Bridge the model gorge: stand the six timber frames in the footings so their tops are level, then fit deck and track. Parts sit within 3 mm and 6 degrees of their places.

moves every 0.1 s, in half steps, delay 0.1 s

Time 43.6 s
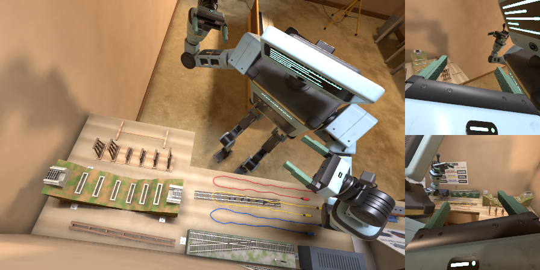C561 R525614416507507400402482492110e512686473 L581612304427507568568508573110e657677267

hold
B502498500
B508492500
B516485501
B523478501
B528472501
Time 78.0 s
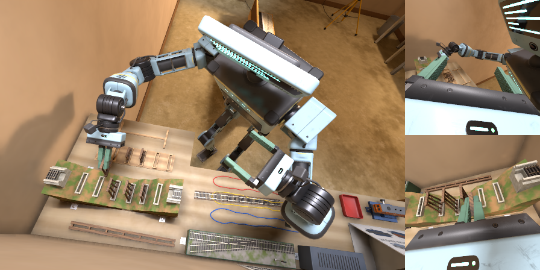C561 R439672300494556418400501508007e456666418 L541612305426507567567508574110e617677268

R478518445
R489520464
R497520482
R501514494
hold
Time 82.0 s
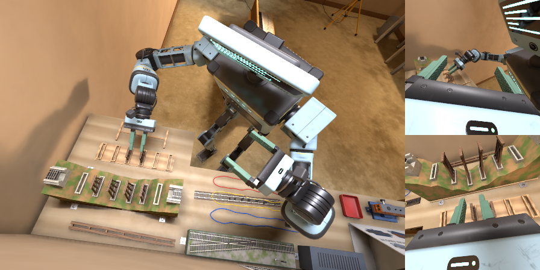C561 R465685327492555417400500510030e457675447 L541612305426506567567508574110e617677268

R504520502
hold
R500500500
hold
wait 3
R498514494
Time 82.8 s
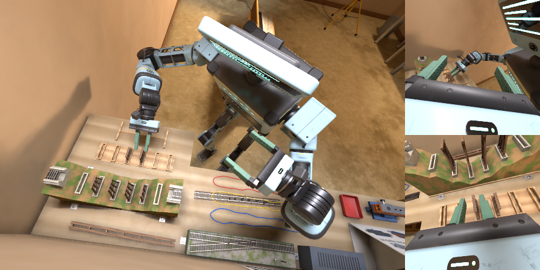C561 R467689329492556417400501510030e458677449 L541612304426507567567508574110e617677268

R498530487
R499540481
R499538481
R500532486
R500524490
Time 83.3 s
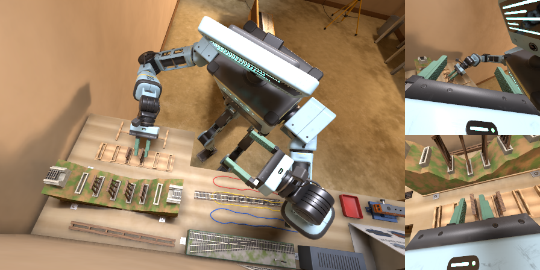C561 R466697325492556417400501510030e459681447 L541612304426507567567508574110e617677268

R499512496
R499504498
hold
R500500500500500500470
hold
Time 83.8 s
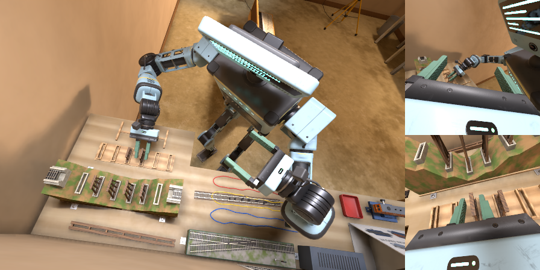C561 R466700324492555417400501510030e460683446 L541612304426507567567508574110e617677268

hold
hold
hold
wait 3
R500484500
R499468498
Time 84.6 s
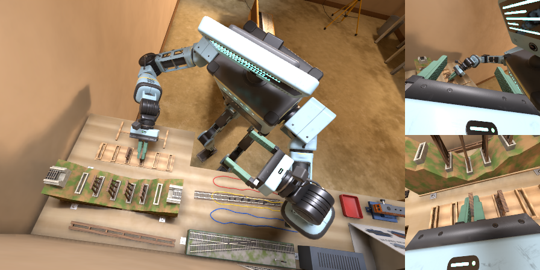C561 R466700324492556417400501510007e460683446 L541612304426507567567508574110e617677268

R492454489
R479446478
R455442471e483462470
R433442469
R417448470
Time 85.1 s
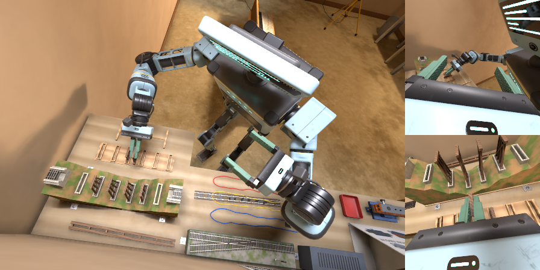C561 R459686319492556417400501510007e457677440 L541612304426507567567508574110e617677268

R409456472
R406460471
R408464465
R413466457500500500500
R418470448
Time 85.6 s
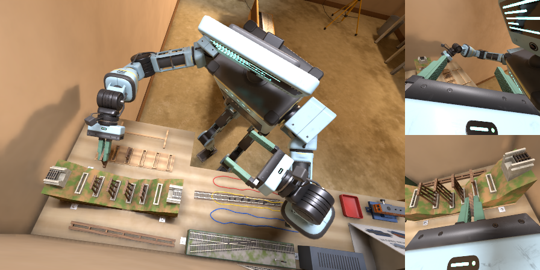C561 R435675310493556417400501509007e455669429 L541612305426507567567508574110e617677268

R430484437
R444500429
R463512431
R478518442
R490520463
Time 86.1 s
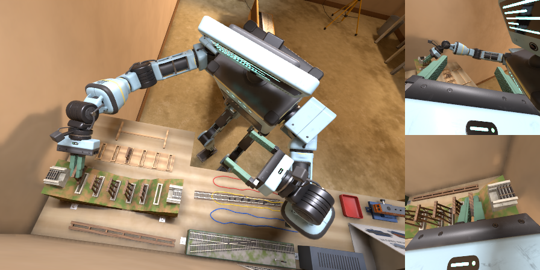C561 R420674292494556417400501508007e459661406 L541612304426507567567508574110e617677268

R494520482
R498514494
hold
hold
hold
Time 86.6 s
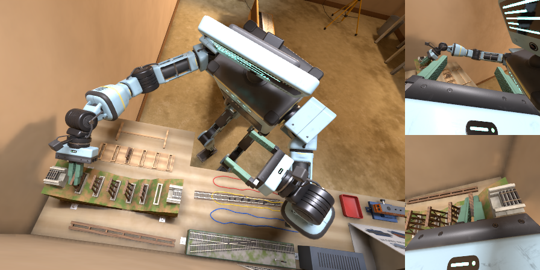C561 R420677288493556417400501509007e462660400 L541612304426507567567508574110e617677268

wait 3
R500508500
R499516498
R499520498
R500518500
R500516500
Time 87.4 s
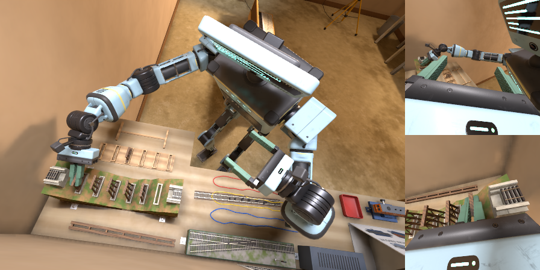C561 R419680288493556417400501509007e462661399 L541612304426507567567508574110e617677268

R500518500
R500510500
hold
hold
R500502500500500500523
hold
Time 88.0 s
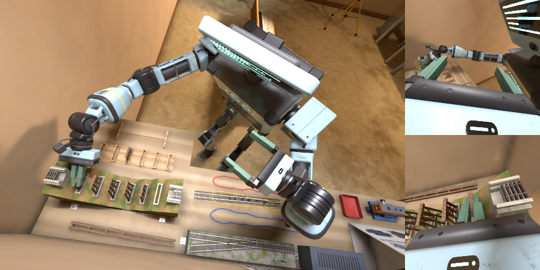C561 R419682288493556417400501509007e462663400 L541612304426507567567508574110e617677268

hold
hold
hold
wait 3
R502488513
R505476531
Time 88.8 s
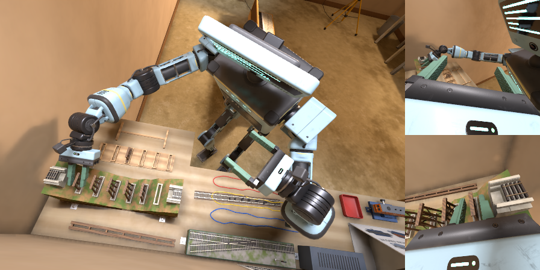C561 R419682288493556417400501509030e462663400 L541612304426507567567508574110e617677268

R510466555
R520464569
R539482575
R558506574
R570526573502500499500
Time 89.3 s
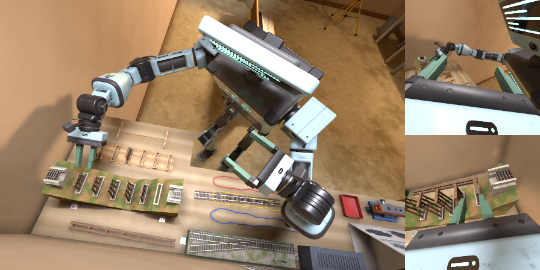C561 R426676305492556417400500510030e456665418 L541612304426506567567508574110e617677268

R576534571
R580538571502498499500
R577540570
R569542562
R556544551502500499500
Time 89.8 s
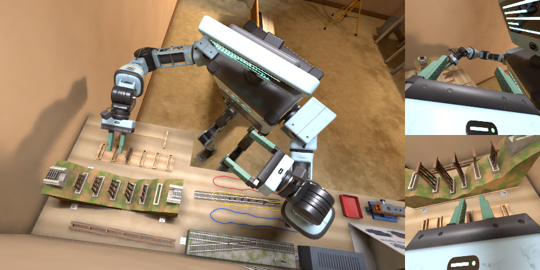C561 R445685325492556418400500510030e456672443 L541612304426506567567508574110e617677268

R534542530
R515536514e504504519
R505522504
hold
hold
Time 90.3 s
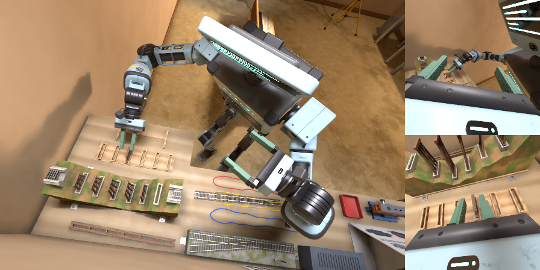C561 R452693331492557418400501510030e458675452 L541612304426507567567508574110e617677268

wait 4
R500514493
R498530487
R497540482500498500500
R496540481
R498534484
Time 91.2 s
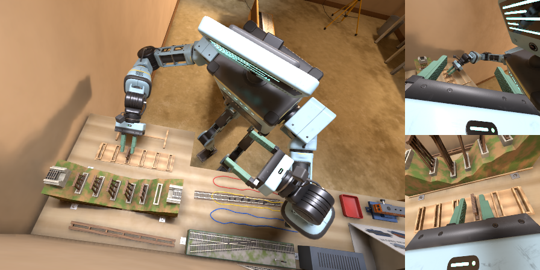C561 R451698328493557418400501509030e458677450 L541612304426507567567508574110e617677268

R499524488
R499512496
hold
hold
R500500500502500499470
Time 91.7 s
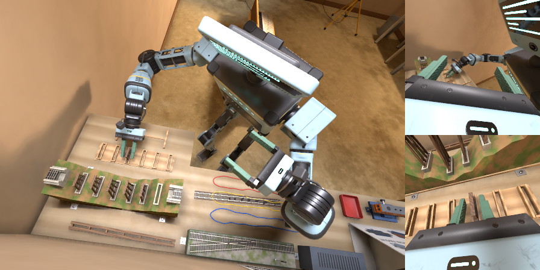C561 R451704326493557418400501509030e459680448 L541612304426507567567508574110e617677268

hold
R500500500500500500500
R500500500
hold
hold
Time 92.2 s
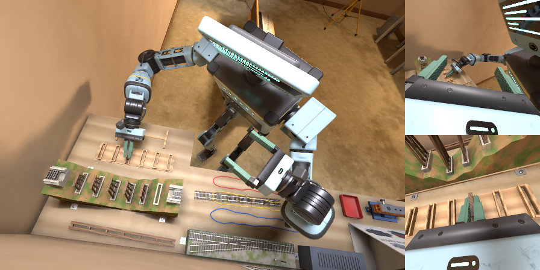C561 R451704326493557418400501509007e459680448 L541612304426507567567508574110e617677268

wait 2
R500484500
R500468497
R507454485
R517450473
R540448459
R563448450
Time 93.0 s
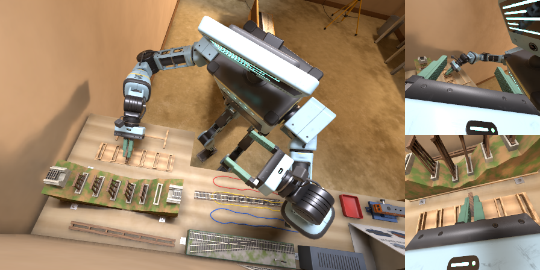C561 R453695323493557418400501509007e458678444 L541612305426507567567508574110e617677268

R576446448e498492432
R580446450e499488427
R579448449e503486422
R576452445
R571450437
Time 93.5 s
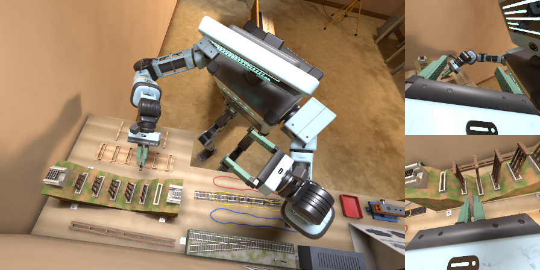C561 R472681310493557418400501509007e458676426 L541612305426507567567508574110e617677268

R563456430
R550474422501502502500
R538496419
R521510426
R507518441
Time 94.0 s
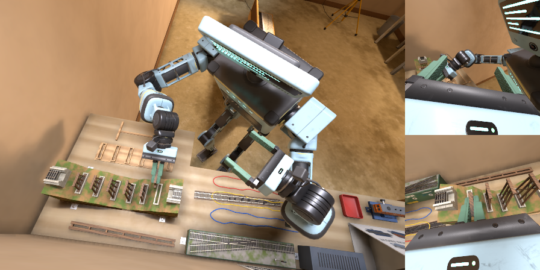C561 R488672291492558419400500510007e464672401 L541612304426507567567508574110e617677268

R500520463
R500520483
R498514494
hold
hold
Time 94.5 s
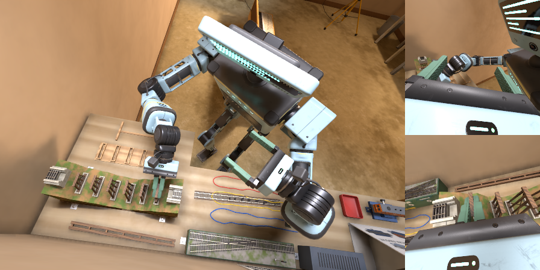C561 R489677282492558419400500510007e468673395 L541612304426507567567508574110e617677268

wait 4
R500508500
R501516502500498500500
R500518500
R500516500
R500516500
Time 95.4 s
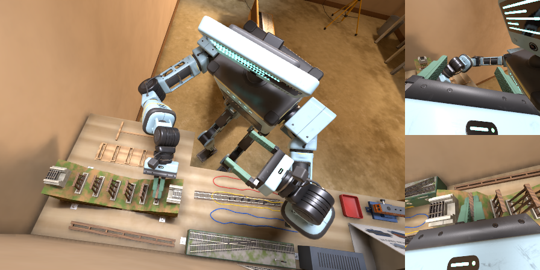C561 R489680282493558419400501509007e469674395 L541612304426507567567508574110e617677268

R500516500
R500508500
hold
hold
R500502500500500500523
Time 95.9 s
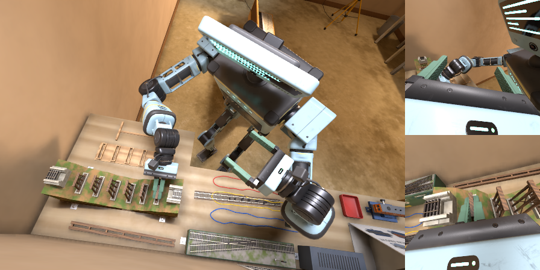C561 R489682282493558418400501509007e469676396 L541612304426507567567508574110e617677268

hold
R500500500
hold
hold
hold
R501490512e491490509 L500500500500500500467
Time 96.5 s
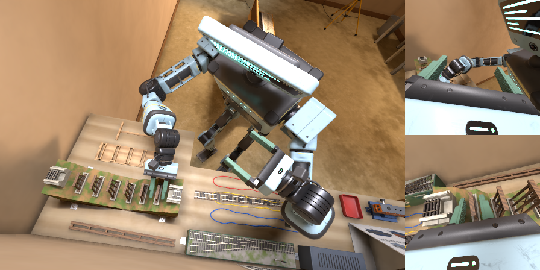C561 R489682282493558418400501509030e469676396 L541612304426507567567508574110e617677268

R503476528
R502462548
R499454560
R486448569500504500500
R472448574
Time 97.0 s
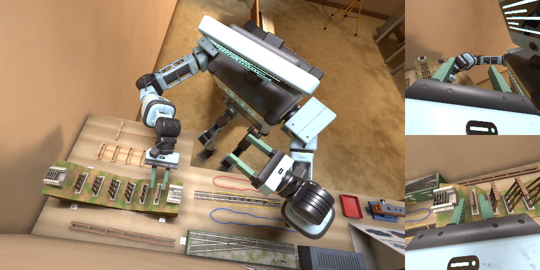C561 R489675291493557418400500509030e464673402 L541612304426506567567508574077e617677269

R459450576502506499500
R449452576500506497500
R446454576499508498500
R444454577500508500500
R444452577500506500500
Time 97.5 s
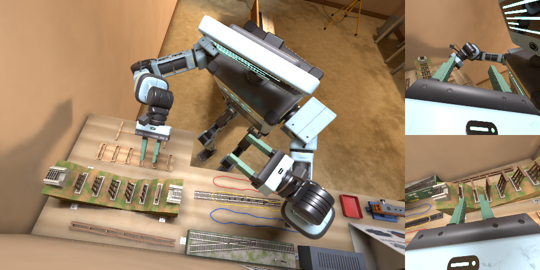C561 R478662311489557419401501515030e457668418 L541612304426506567567508574077e617677269

R444452577500506500500e482468574
R444454577500508500500
R444454577502508499500
R446454576502506499500
R444452577500506500500
